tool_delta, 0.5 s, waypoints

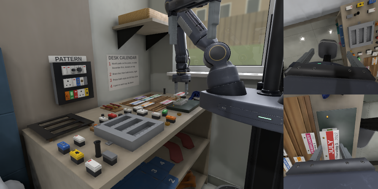R 258 218 1027, 0 100 0, 78 0 -62, 57. L 124 -54 419, 0 100 0, -54 0 84, 110. Base. Camera 1093, -1 21 98, 100 3 0

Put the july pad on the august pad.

R500500537500500500495 L500500500500500500500 B500500500
